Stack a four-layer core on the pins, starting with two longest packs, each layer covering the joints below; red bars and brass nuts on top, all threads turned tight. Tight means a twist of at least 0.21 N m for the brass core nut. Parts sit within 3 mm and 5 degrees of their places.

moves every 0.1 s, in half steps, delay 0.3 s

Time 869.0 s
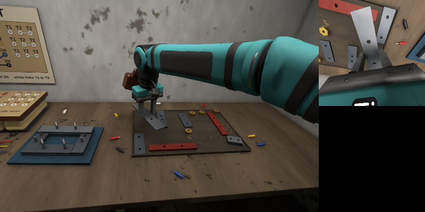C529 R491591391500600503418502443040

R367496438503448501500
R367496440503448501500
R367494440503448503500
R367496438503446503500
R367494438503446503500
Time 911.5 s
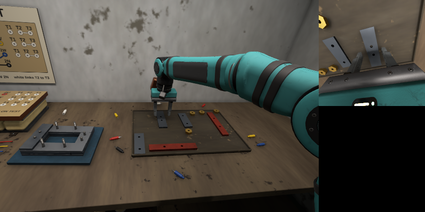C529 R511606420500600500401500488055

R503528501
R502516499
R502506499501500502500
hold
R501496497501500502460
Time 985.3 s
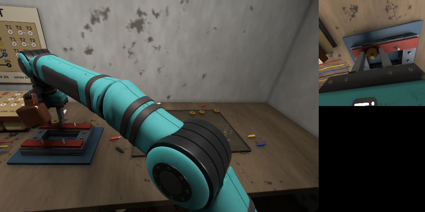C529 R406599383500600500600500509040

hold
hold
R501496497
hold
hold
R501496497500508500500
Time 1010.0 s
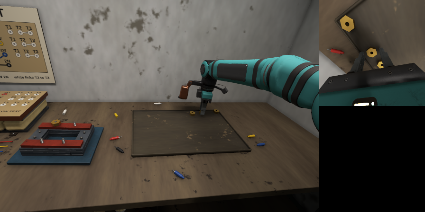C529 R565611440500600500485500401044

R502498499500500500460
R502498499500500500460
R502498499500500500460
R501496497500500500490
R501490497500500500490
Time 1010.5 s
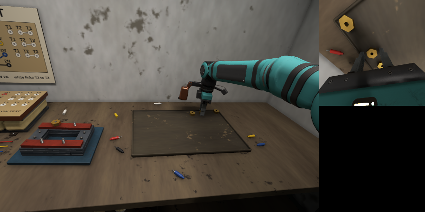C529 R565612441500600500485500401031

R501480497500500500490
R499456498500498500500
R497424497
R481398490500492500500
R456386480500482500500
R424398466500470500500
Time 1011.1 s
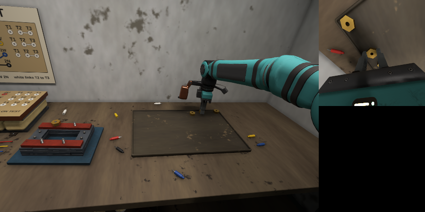C529 R565610441500600500485500401027

R397424457500458500500
R379456448500452500500
R372478447500448500500
R369490444500448500500
R367494444498448501500
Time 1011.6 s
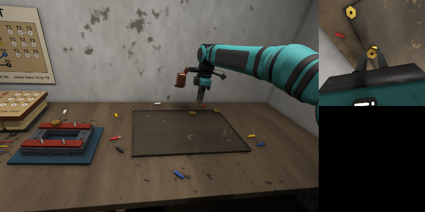C529 R555591437500600500499500400027

R367496444499448503500
R367496444499448503500
R367496444501446502500
R366496442500446500500
R366496442500446500500
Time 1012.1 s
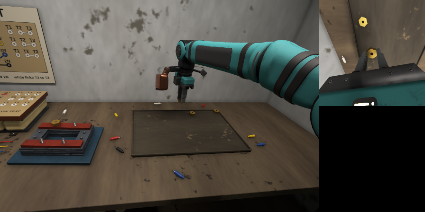C529 R530589427501600500533500406027

R367496444498448501500
R367496444498448501500
R367496444499448503500
R367498444501446502500
R367498444501446502500
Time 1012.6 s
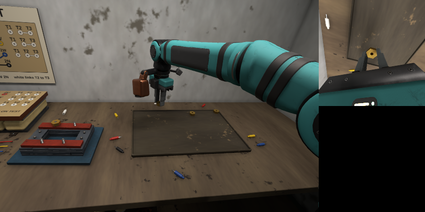C529 R504589416501600500564500423027

R367496444500446500500
R367496444500448500500
R367496444500448500500
R367498444500448500500
R367496444498446501500
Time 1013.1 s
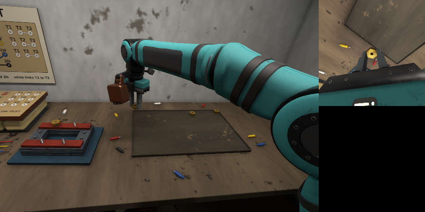C529 R478589405500600500587500451027

R367498444498446501500
R367496444498446501500
R368496442501448502500
R374500446501450502500
R386508450501456502500
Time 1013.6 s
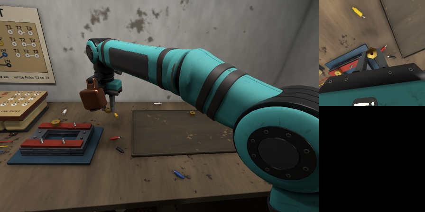C529 R451589395501600500599499485027

R412514462500464500500
R442518474500476500500
R471516485
hold
R496502495
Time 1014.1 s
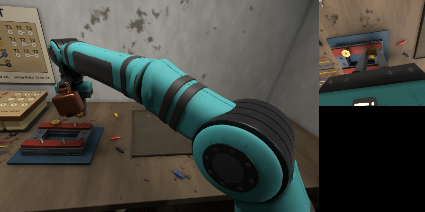C529 R428590385500600500598500517027

hold
hold
hold
hold
hold
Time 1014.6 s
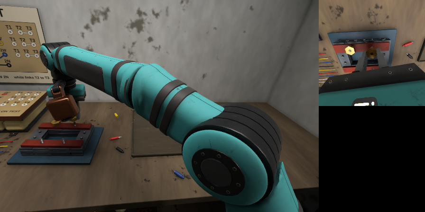C529 R424593383500600500597500523027

R503500497
R503502497501500502500
R503508497
R503512497
R503516497
R503518497
R501516497
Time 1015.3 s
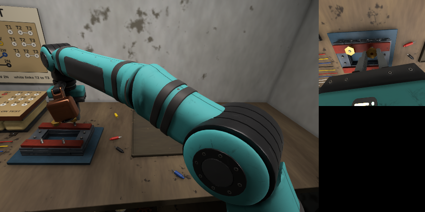C529 R424594383500600500597500523027

R501514497
R501508497
hold
hold
R501500497500546500500
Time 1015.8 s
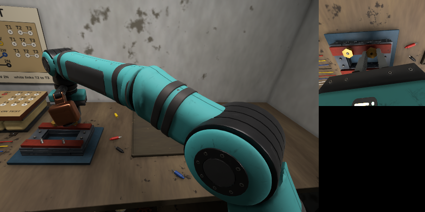C529 R424598384500600501597500523027

R501500497500592500500
R501500497500634500500
R501500497501648502500
R503500497501654502500
R503500497501654502500
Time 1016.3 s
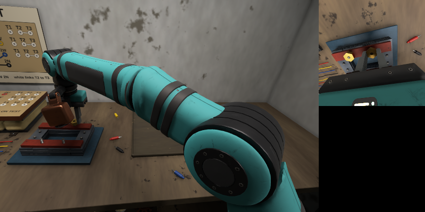C529 R424598384500600500600500497027

R503500497501656502500
R502500495501656502500
R502500495501656502500
R502500495501656502500
R502500495501656502500
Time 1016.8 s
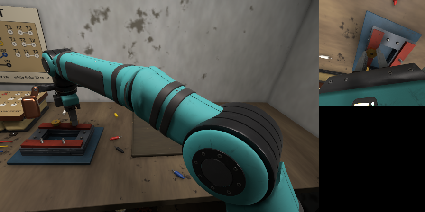C529 R424598384500600500550500413027

R502500495500656500500
R502500495500656500500
R502500495500656500500
R502500495500656500500
R502500495500656500500
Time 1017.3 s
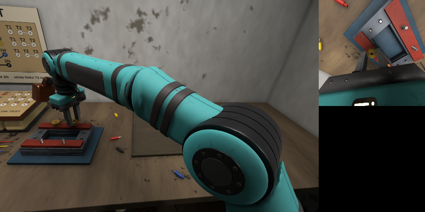C529 R424598384500600500450500413027

R502500495500656500500
R502500493500656500500
R502500493500656500500
R502500493500656500500
R502500493500656500500
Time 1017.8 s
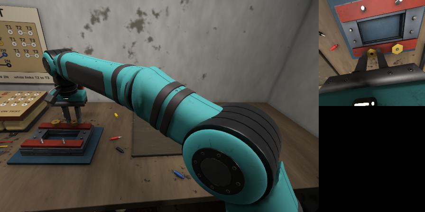C529 R424598384500600500400500499027

R502500493500656500500
R502500493500656500500
R500500494500656500500
R500500494500656500500
R500500494501648502500
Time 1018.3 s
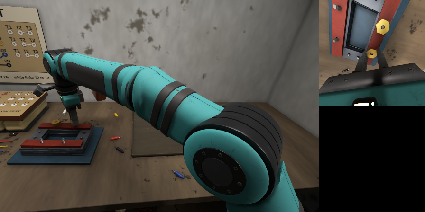C529 R424598384500600500449500586027

R501500496501610502500
hold
hold
hold
hold
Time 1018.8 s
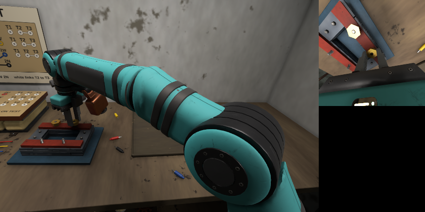C529 R424598384500600500539500592027

hold
R501500496498502501513
hold
hold
R503496497500500500500
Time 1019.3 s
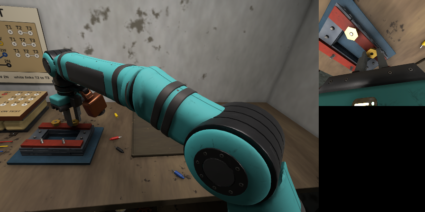C529 R424598384500600500545500590028

R501494497500476500500
R501496497500432500500
R501496497500390500500
R502498499500364500500
R501496497500354500500
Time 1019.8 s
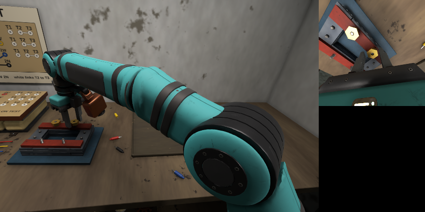C529 R424598383500600500541500591040

R501496497500352500500
R501496497500350500500
R501496497500350500500
R502498499501350502500
R502498499501352502500
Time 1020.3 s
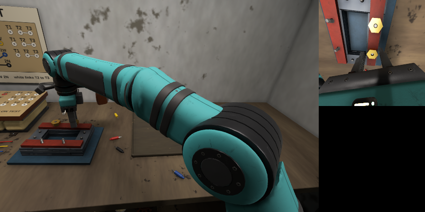C529 R424599383500600499454501589040

R504498499501352502500
R503496497500352500500
R503496497502350499500
R501496497500350500500
R502496499500350500500
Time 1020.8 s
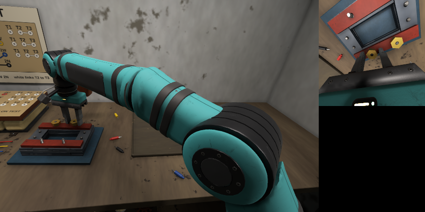C529 R424599383500600499400500509040

R502496499500350500500
R502498499500350500500
R501498497500350500500
R501498497500352500500
R502498499500352500500
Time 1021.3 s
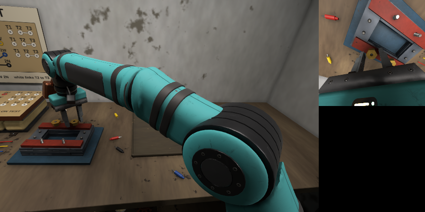C529 R424599383501600500440501420040

R502496499500352500500
R502496499500350500500
R501496497499350498500
R501498497499350498500
R501498497499350498500
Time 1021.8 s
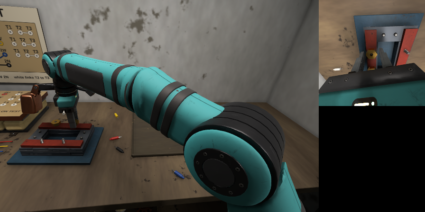C529 R424599383500600501535501406040

R502498499499350498500
R502496499500374500500
R501496497500418500500
R501496497
hold
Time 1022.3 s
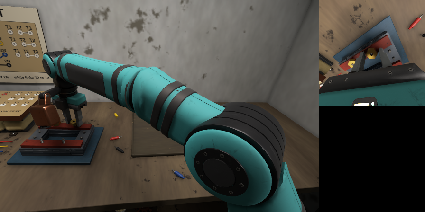C529 R424599383500600501598500480040

hold
hold
R501496497500500500460
hold
hold
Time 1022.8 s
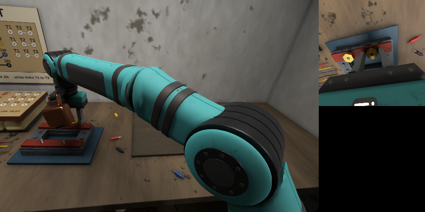C529 R424599383500600500600500506040

hold
R501496497500524500500
R501496497500566500500
R501496497500610500500
R501496497500636500500
R502496499500646500500
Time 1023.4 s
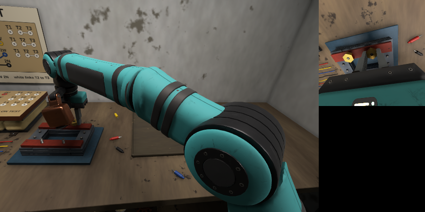C529 R424599383500600500600500504027

R504496499501648502500
R503496497501648502500
R503496497501648502500
R503496497501650502500
R503496497501650502500
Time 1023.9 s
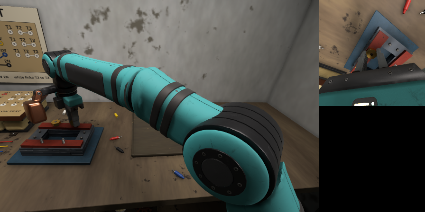C529 R424599384500600500570500429027

R503496497501650502500
R503496497501650502500
R503496497500650500500
R503496497500650500500
R502496495500650500500
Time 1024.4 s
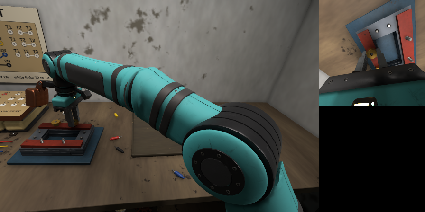C529 R423599384500600500478500402027

R502496495500648500500
R502496495500648500500
R502496495500648500500
R502496495500650500500
R502496495500650500500
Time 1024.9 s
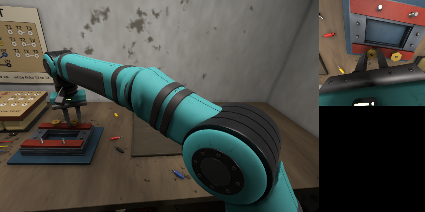C529 R424599384500600500406500467027

R502496495500650500500
R501496496500650500500
R501496496500650500500
R501496496502650499500
R501496496502650499500
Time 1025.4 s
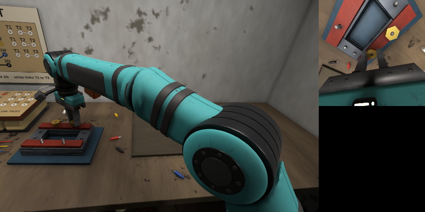C529 R424599384500600499421501562027

R501496496500648500500
R501496496501624502500
R501496496501582502500
hold
hold
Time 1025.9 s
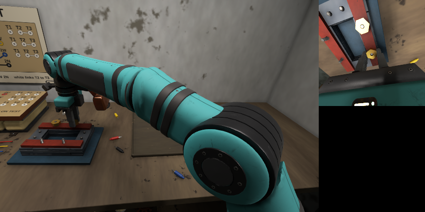C529 R424599384500600500510500599027

hold
hold
R499496496500500500513
hold
hold
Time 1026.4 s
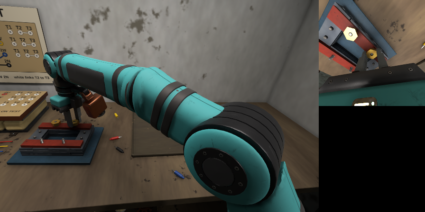C529 R424599384500600500545500589027

R502498499
R504496499500492500500
R504496499500454500500
R503496497500410500500
R501496497500374500500
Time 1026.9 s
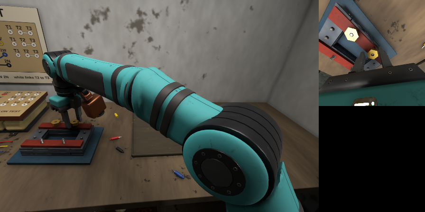C529 R423599383500600500545500589040

R501498497500358500500
R501498497500354500500
R501498497500352500500
R501496497500350500500
R501496497500350500500
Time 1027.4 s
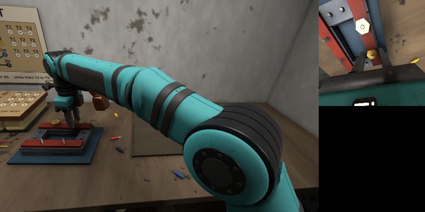C529 R424599383500600499492501600040

R502496499500350500500
R502496499501350502500
R502496499501350502500
R503496497501352502500
R503496497500352500500
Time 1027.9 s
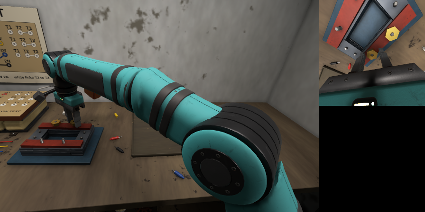C529 R424599383501600499412501547040

R503496497500352500500
R502496499500350500500
R502496499500350500500
R502496499500350500500
R501496497500350500500
